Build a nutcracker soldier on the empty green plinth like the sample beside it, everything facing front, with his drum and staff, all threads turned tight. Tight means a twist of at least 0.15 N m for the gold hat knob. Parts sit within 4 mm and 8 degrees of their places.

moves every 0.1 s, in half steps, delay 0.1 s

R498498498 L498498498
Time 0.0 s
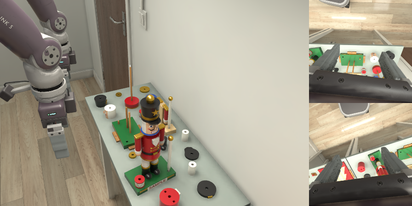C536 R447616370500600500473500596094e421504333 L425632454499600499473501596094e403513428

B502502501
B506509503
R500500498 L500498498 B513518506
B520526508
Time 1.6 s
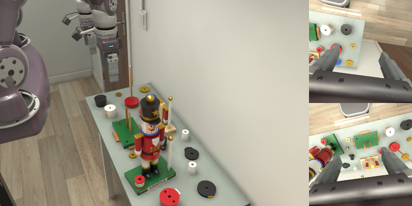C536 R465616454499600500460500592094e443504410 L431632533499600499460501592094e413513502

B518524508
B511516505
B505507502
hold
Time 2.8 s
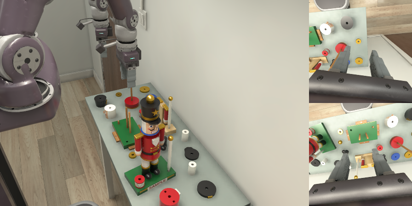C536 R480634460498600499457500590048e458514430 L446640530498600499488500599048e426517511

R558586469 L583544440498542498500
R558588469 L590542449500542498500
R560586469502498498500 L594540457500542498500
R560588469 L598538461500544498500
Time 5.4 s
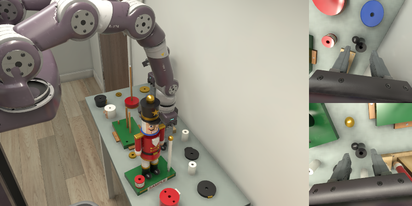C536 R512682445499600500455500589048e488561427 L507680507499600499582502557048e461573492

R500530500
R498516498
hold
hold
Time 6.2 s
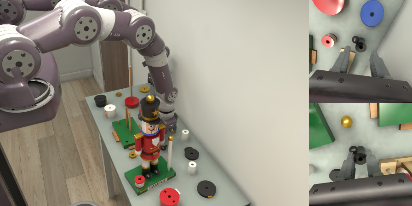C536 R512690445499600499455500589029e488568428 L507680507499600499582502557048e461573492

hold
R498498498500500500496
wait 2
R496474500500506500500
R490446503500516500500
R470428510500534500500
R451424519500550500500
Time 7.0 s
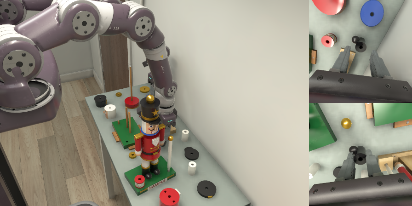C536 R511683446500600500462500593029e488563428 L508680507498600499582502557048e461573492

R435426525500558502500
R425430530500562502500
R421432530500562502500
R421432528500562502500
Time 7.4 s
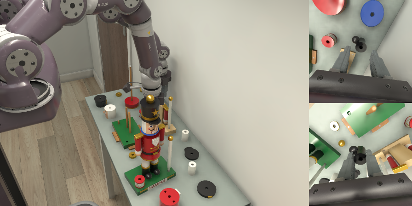C536 R497667451500600500504500600029e480546433 L507680507498600499582502557048e461573492

R421432528500562502500
R425438528500560502500
R439462523500552502500
R457488514498540502500
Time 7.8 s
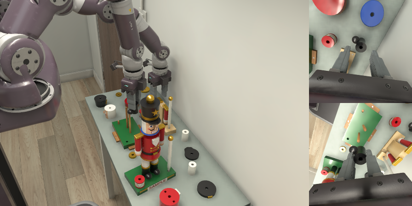C536 R482654458500600500546500589029e467532436 L507680507499600499582502557048e461574492

R476502507500522502500
hold
hold
R498498496500500500500
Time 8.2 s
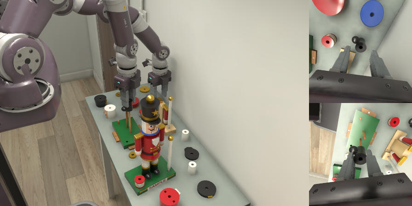C536 R478654459499600500558500582029e464531438 L507680507499600499582502557048e461574492

hold
hold
R500506500498500498500 L498510500502500498500
R500516500496498498500 L498522500
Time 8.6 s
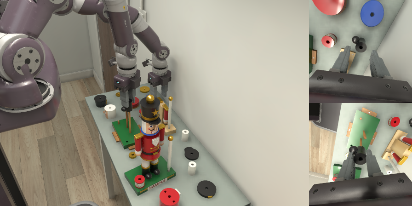C536 R478654459499600500558500581029e464531438 L507680507499600499582501557048e461574492

R500520498 L496528500502500500500
R500516498 L498526502
R498516498 L496522500
R498522498 L498514500
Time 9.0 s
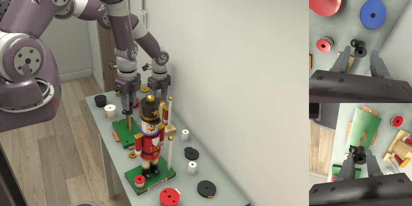C536 R478658459500600498557502582029e464534440 L507687507499600500582501557048e460579492

R498538498 L498510498
R498554500 L498510498
R498562500 L500506498
R500566498 L498502500500500500477
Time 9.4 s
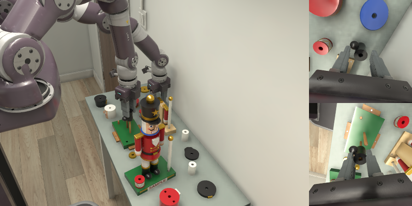C536 R478668459500600498557502582029e466542442 L507689507499600500582501557048e459583492

R500566498
R498560498
R498546498
R498528498
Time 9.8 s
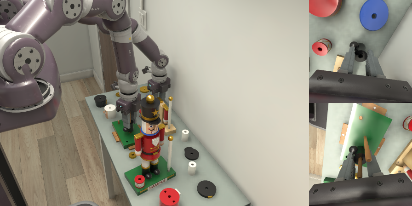C536 R478681459500600498557502582029e468555445 L507690507499600500582501557029e459584492

R498512498
hold
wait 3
L500496496
hold
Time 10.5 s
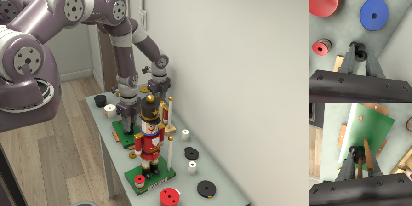C536 R478685459500600498557501582029e468559445 L507690507499600500582501557029e459584492

hold
L498498498
hold
R498498498500500500510
hold
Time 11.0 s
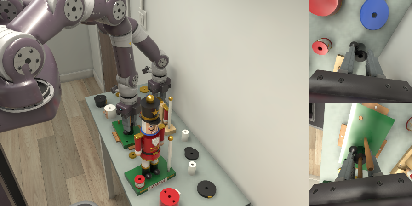C536 R478685459500600498557501582029e468559445 L507689507499600500582501557029e459584492

hold
R500498500
R500494500
R498472498
R500450498500496500500
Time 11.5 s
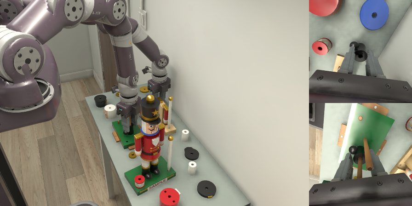C536 R478684459500600498557502582039e468559445 L507690507499600500582501557029e459584492

R516448493500478500500
R533460486500458500500 L498492498
R547480480500442500500 L496472494
R551494475500430500511 L491448488502498500500
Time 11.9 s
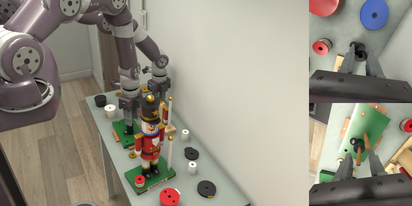C536 R481675458500600499544501590039e469550442 L507689507499600500582501557029e459583492

R542508466500426500500 L476434469500496500500
R528518457500424500500 L459430450500494502500
R507524450500426500500 L447436435500492502500
R489528446500426500500 L440442427498492502500
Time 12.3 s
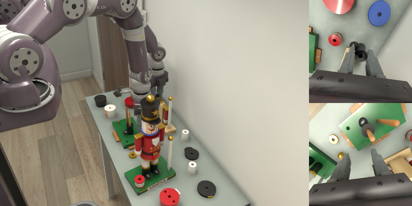C536 R491676451500600499492501600050e476551437 L503677502500600501581499559029e461564489

R481530449500426500500 L438446425498492502500
R478530453500426500500 L438446425498492502500
R474530453498424500500 L438446423498490502500
R474528455500426500500 L438446423498490502500
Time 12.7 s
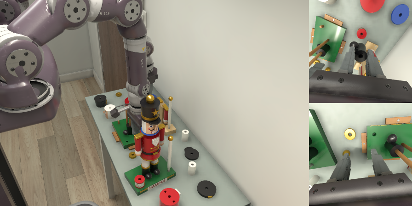C536 R488683440500600499441501581050e480556433 L491665487500600501577499564029e458546481

R476524459500436500500 L436446423498492502500
R478520469500450500500 L440450427500492502500
R487510483498472498500 L453474442500494502500
R494502494498490498500 L468498462500496502500
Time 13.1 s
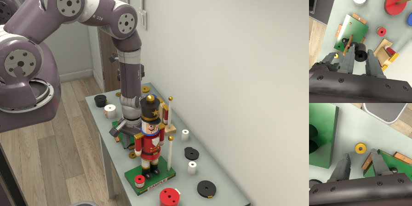C536 R483689432500600499411500545050e476561427 L479654471500600501573499569029e452532470

L481506481
L494502492498498500500
hold
L496498500
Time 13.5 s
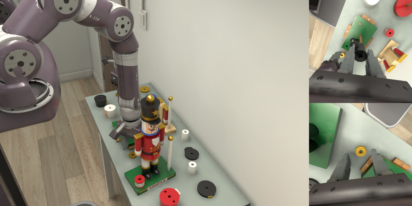C536 R482689432500600499409501541050e474562426 L475654466499600501571500570029e451531466

R498500498 L496498500
R498508498 L496504504498492498500
R498518500 L496512506498486498500
R500520502 L496516506498490498500
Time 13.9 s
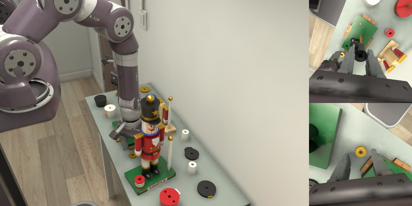C536 R482690431500600498409501541050e474563425 L474655466500600500569500572029e451531467

R500520502 L498518502
R498518500 L498518500
R498514498 L498520498
R498510498 L498534498
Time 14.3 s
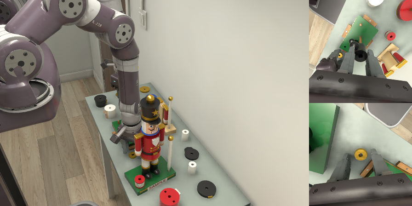C536 R482695432500600498409501541050e474567426 L474659467500600499566501575029e453534468

R498506500 L498552500
R498502500 L498564500
R498500500500500500477 L498568500
L498568500
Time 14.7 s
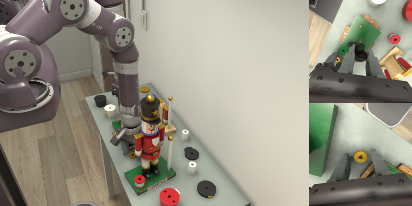C536 R482696432500600498409501541050e474569426 L474667467500600499566501575029e456544468

L498564500
L498548500
L498530500
L498512500
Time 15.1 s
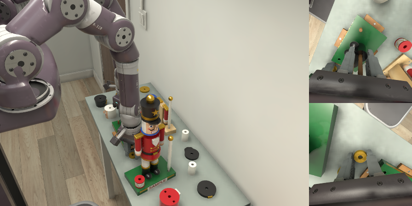C536 R482696432500600498409501541031e474569426 L474682467500600499566501575029e459557468

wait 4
L498500500
hold
hold
L500500500500500500510
hold
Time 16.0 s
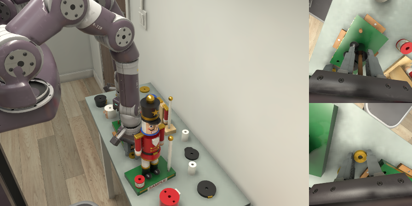C536 R482696432500600498409501541031e474569426 L474684467500600499566500575029e459558468

hold
hold
L498482498
L498454498
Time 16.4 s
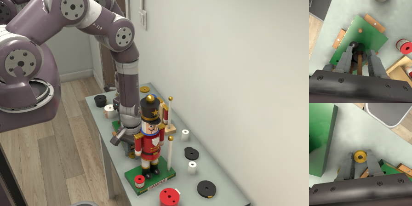C536 R482696432500600498409501541031e474569426 L474685467500600499566500575039e459559468

R498484500 L485448515
R498460500 L464464542
R498438504500496500500 L447486567500500500511
R494426508500494500500 L434504581500502502500e466502570
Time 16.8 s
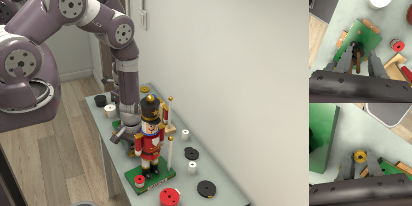C536 R482692432500600499409501541031e474565426 L471676471500600499566500575039e457550471

R493420518500492500500 L433514590e452514579
R492416530500492500500 L439518597500502500500
R492424540500492502500 L453516597
R490440547498492502500 L470514588500502500500
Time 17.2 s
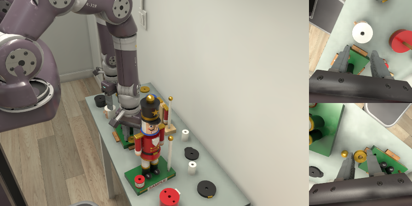C536 R482676436501600499407501536031e473549429 L459678489500600499567501574050e447552486

R491450551498494502500e502472530 L482512583e490514569
R491456551500494500500 L488512575502502500500
R488464547502494500500 L495510564
R488472543502494500500 L499508558
